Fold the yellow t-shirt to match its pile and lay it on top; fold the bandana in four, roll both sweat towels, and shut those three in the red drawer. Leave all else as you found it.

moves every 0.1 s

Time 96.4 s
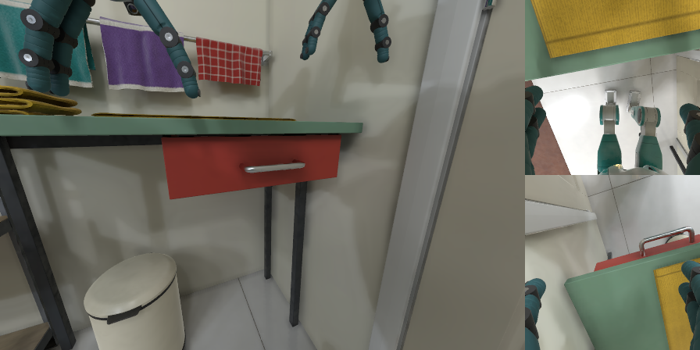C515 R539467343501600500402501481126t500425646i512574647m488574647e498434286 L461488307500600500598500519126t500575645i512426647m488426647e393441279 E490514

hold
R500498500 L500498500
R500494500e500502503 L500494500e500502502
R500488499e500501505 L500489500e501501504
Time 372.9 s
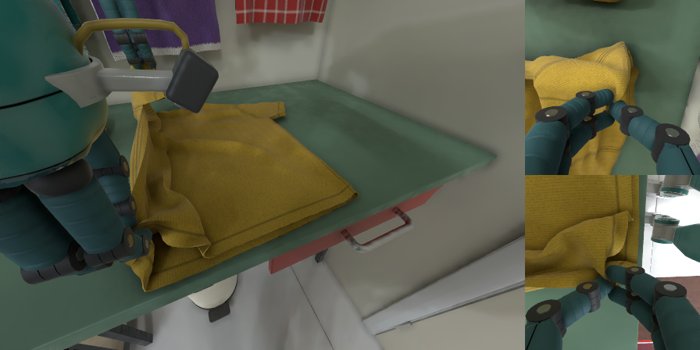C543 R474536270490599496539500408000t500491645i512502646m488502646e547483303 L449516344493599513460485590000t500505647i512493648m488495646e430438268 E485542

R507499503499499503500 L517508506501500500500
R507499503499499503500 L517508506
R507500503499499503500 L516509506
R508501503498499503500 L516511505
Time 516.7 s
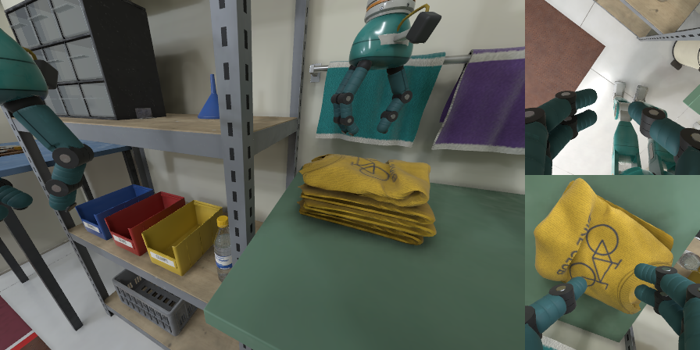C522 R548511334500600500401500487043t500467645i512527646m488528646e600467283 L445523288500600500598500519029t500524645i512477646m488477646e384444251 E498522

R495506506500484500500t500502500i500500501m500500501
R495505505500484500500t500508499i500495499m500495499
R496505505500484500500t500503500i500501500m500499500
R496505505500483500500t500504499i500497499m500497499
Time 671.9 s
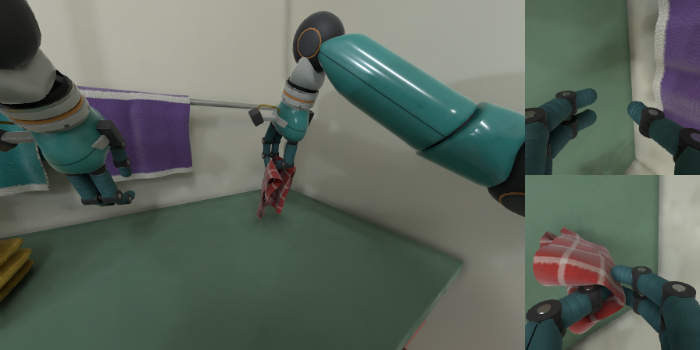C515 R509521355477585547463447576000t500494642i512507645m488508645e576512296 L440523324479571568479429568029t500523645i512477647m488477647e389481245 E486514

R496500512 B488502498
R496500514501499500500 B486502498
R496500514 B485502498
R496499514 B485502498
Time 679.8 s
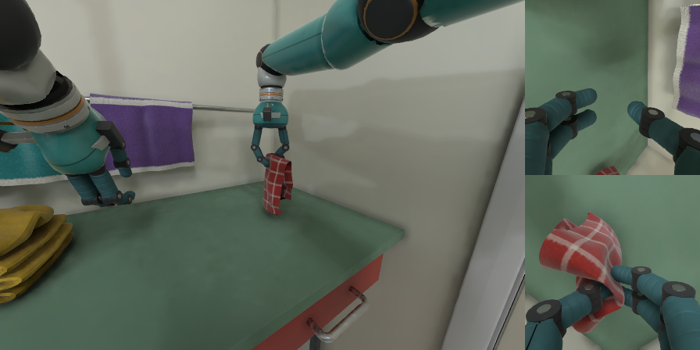C515 R507522370498600503400498503000t500494643i512507645m488507645e536469299 L440523324479571568479429567029t500523645i512477647m488477647e389481245 E486514

R500500500500469499500
R500500500501469498500
R500500500501469498500
R500500500500469499500
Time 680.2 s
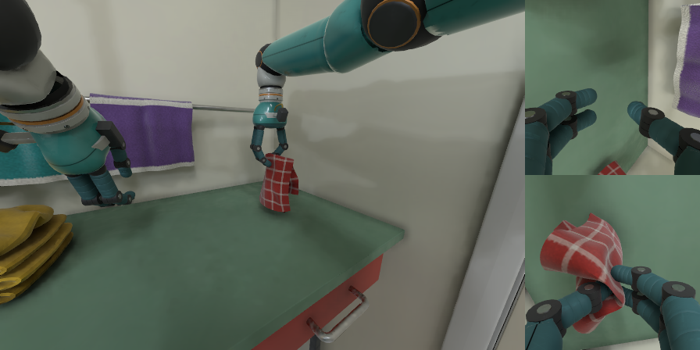C515 R507522370498600504410500457000t500494643i512507645m488507645e537470300 L440523324479571568479429568029t500523645i512477647m488477647e389481245 E486514

R500499500500468499500
R499499500500468498500
R500500500500469498500
R500500500500469499500
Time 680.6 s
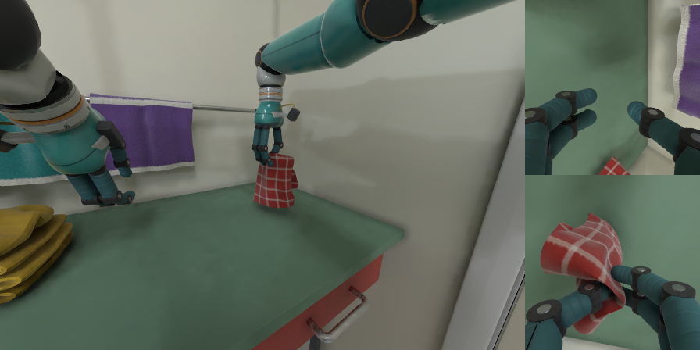C515 R507522370499600503439502420000t500494643i512507645m488507645e535468299 L440523324479571568479429567029t500523645i512477647m488477647e389481245 E486514

R501501501500469499500
R500500501501469499500
R499499500501468499500
R500500500500468498500
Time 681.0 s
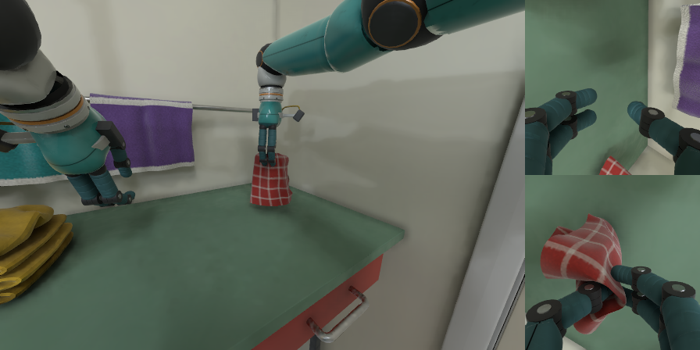C515 R507522370498600504483503401000t500494643i512507645m488507645e537470300 L440523324479571568479429568029t500523645i512477647m488477647e389481245 E486514

R500500500500469498500
R499500500500471499500
R500501500500482499500e503503502
hold
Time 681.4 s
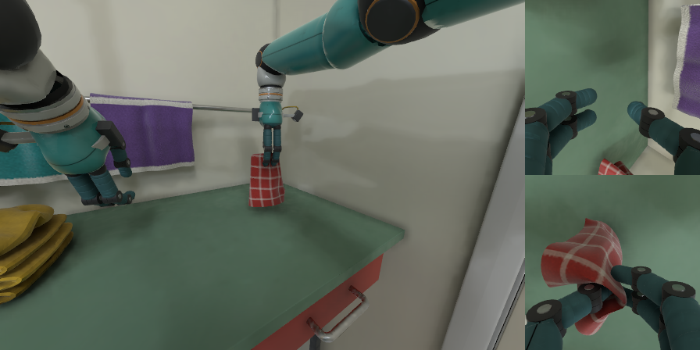C515 R507522370499600503517504401000t500494643i512507645m488507645e536469299 L440523324479571568479429568029t500523645i512477647m488477647e389481245 E486514

R501500500500499500500
R500499500e500500500
hold
hold
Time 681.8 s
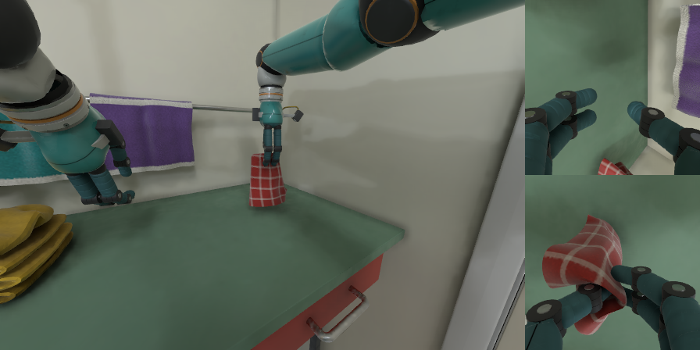C515 R507522370498600503517504402000t500494643i512507645m488507645e536469300 L440523324479571568479429567029t500523645i512477647m488477647e389481245 E486514

hold
R500500500
hold
hold
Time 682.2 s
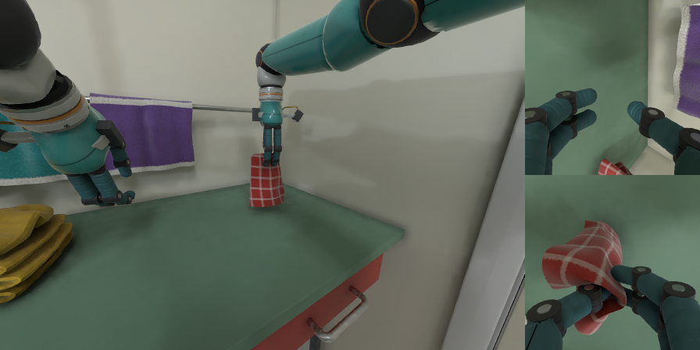C515 R507522370498600503517503402000t500494643i512507645m488507645e537469300 L440523324479571568479429567029t500523645i512477647m488477647e389481245 E486514

hold
hold
R500503498501496500500
R502507496502492500500
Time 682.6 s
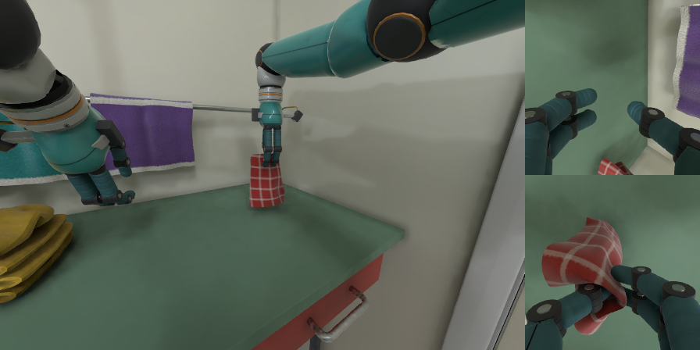C514 R507523370498600504521505402000t500494643i512507645m488507645e540472301 L440523324479571568479429567029t500523645i512477647m488477647e389481245 E486514

R505510494502491500500
R505508492502491500500
R504508490502491501500
R505509489503493501500
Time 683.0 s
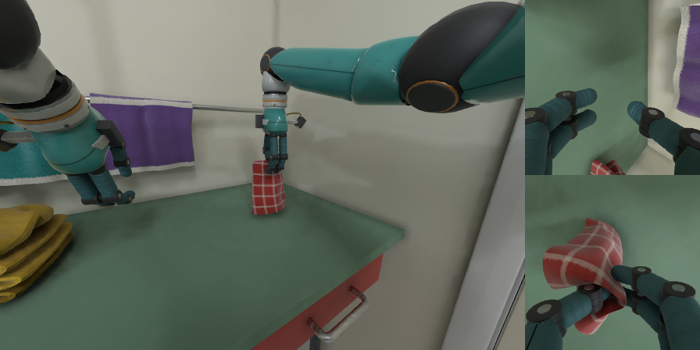C515 R509526366497600508534508406000t500494643i512507645m488507645e552485303 L440523324479571568479429567029t500523645i512477647m488477647e389481245 E486514

R506508489504495502500e530520500
R507507489504496502500e531516499
R507506488504496502500e528513498
R506507488504496502500e525512497
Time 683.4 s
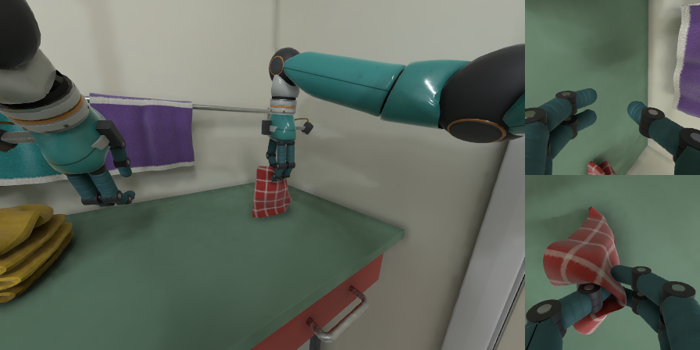C515 R511529361494599515539516409000t500494643i512507645m488507645e565493303 L440523324479571568479429567029t500523645i512477647m488477647e389481245 E486514

R506505489504497502500e523509497
R507506488503497501500e522508497
R506505490502497501500e518506497
R503502495e510502499
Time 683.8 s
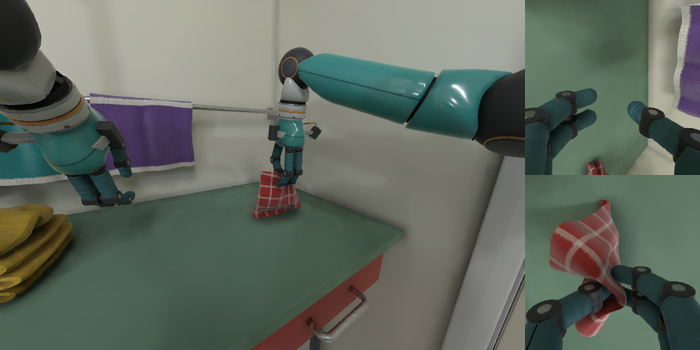C515 R514532357491598519542521412000t500494643i512507645m488507645e574496302 L440523324479571568479429568029t500523645i512477647m488477647e389481245 E486514

hold
hold
hold
R500500500
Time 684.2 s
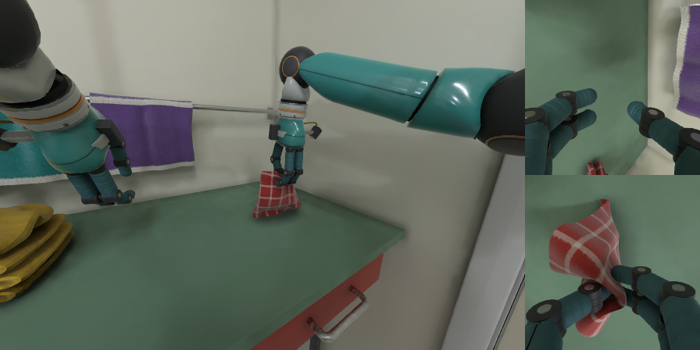C515 R514531357491598519542521412000t500494643i512507645m488507645e575496302 L440523324479571568479429567029t500523645i512477647m488477647e389481245 E486514

hold
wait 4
R500500501 B499499501
R500500503 B497498502
R501500505500501500500 B495498504
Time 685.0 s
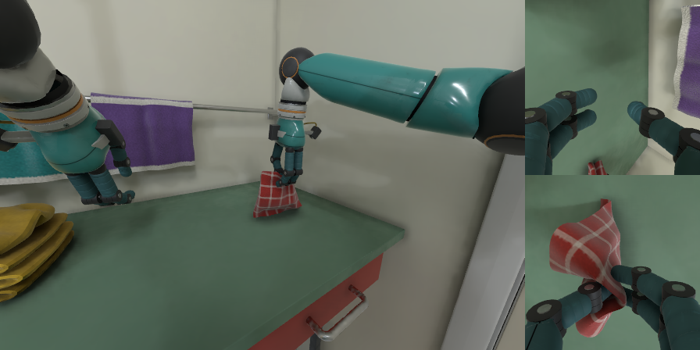C515 R514531358491598518542520412000t500494643i512507645m488507645e574496302 L440523324479571568479429568029t500523645i512477647m488477647e389481245 E486514

R501499506 B492497506
R500499507501501500500 B490495507
R501500508501502500500 B489494508
R503500510500502500500 B488494509
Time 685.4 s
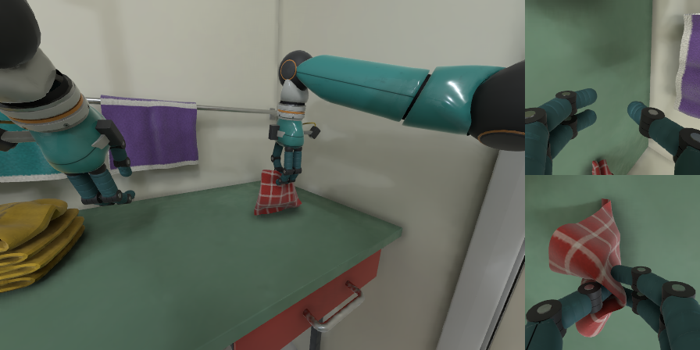C515 R514531362492598519540521411000t500494643i512507645m488507645e573495303 L440523324479571568479429567029t500523645i512477647m488477647e389481246 E486514

R502500511500502500500 B487494510
R501499511500502500500 B487493510
R501499510500502500500 B487493510
R502500510500502500500 B488494509
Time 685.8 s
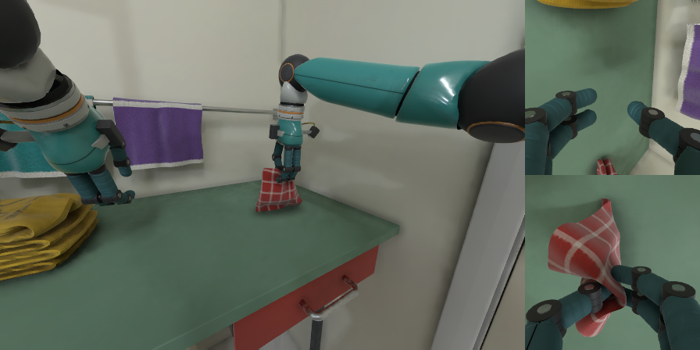C515 R515531366492598519537521410000t500494643i512507645m488507645e570493304 L440523324479571568479429567029t500523645i512477647m488477647e389481246 E486514

R502501509501502500500 B489495508
R501500508 B491496507
R500500506500501500500 B493497505
R500500504 B496498503
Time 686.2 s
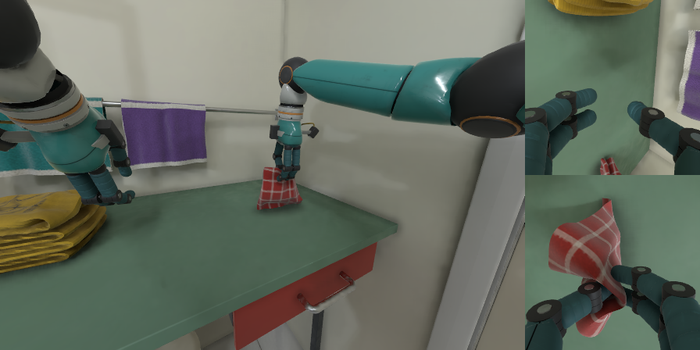C514 R516531369492598519536521409000t500494643i512507645m488507645e568491304 L440523324479571568479429567029t500523645i512477647m488477647e389481245 E486514

hold
hold
hold
hold
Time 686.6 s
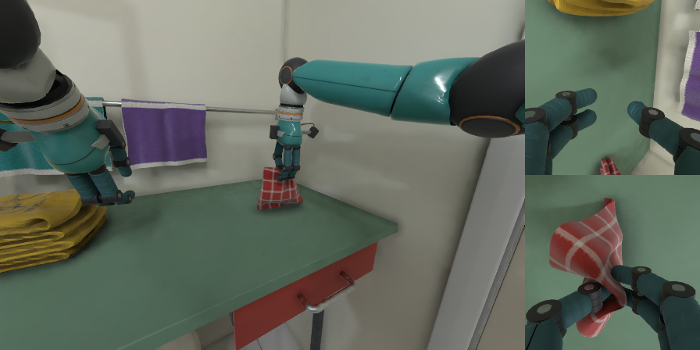C515 R516531369493598520536521409000t500494643i512507645m488507645e568491303 L440523324479571568479429568029t500523645i512477647m488477647e389481245 E486514

hold
hold
hold
hold
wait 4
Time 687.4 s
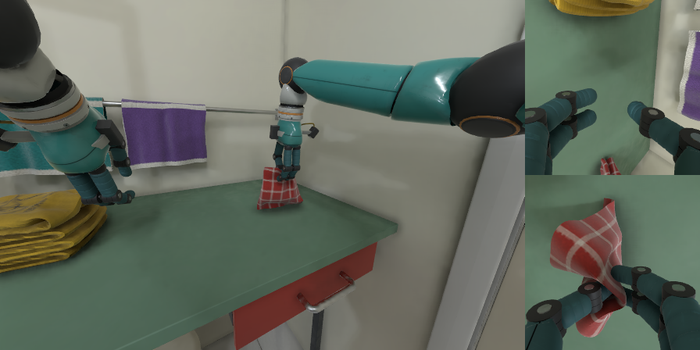C515 R516531369493598520536521409000t500494643i512507645m488507645e568491304 L440523324479571568479429567029t500523645i512477647m488477647e389481245 E486514

Re495507499
Re490514497
R499500500e488516496
Re487515496
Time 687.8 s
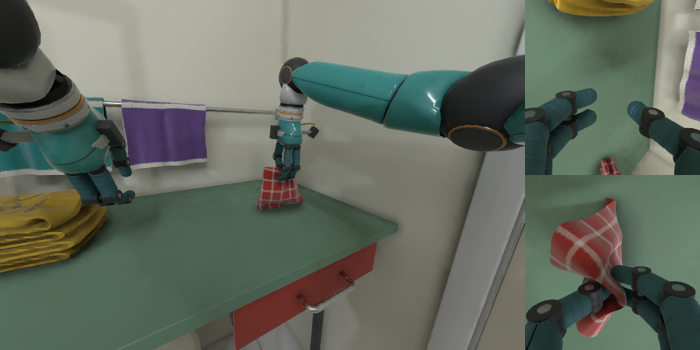C515 R515531369492598519536521409000t500494643i512507645m488507645e564496303 L440523324479571568479429567029t500523645i512477647m488477647e389481245 E486514

Re486515496
Re485513495
R501500500e484512495
Re484511494
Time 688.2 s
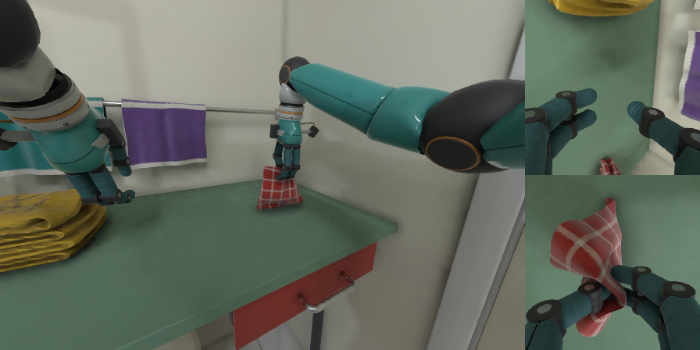C515 R516531369492598519536521409000t500494643i512507645m488507645e558501300 L440522324479571568479429567029t500523645i512477647m488477647e389481245 E486514

Re485509495
R500500501
hold
hold
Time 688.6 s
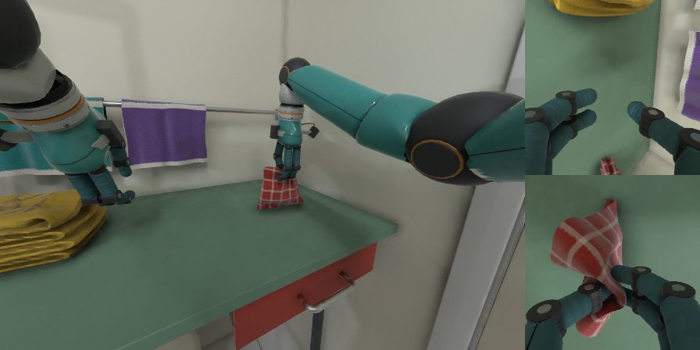C515 R516532369493598519536520409000t500494643i512507645m488507645e554504299 L440523324479571568479429567029t500523645i512477647m488477647e389481245 E486514

hold
hold
hold
hold
R502504495504500502500
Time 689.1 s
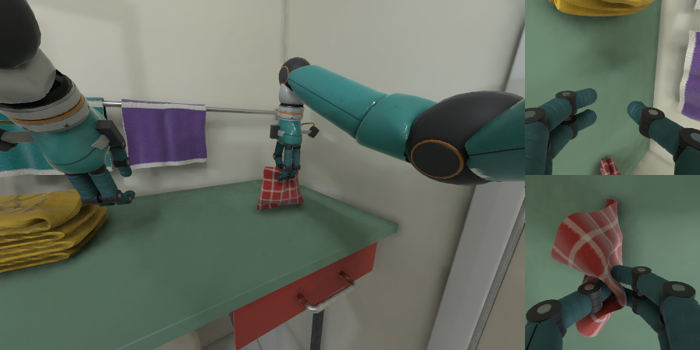C515 R516532369493598519536521409000t500494643i512507645m488507645e554504299 L440523324479571568479429567029t500523645i512477647m488477647e389481245 E486514

R505508490508500503500e524528491
R507512488509499504500e531529489
R506511489510499504500e531524488
R505511489510499504500e531521487
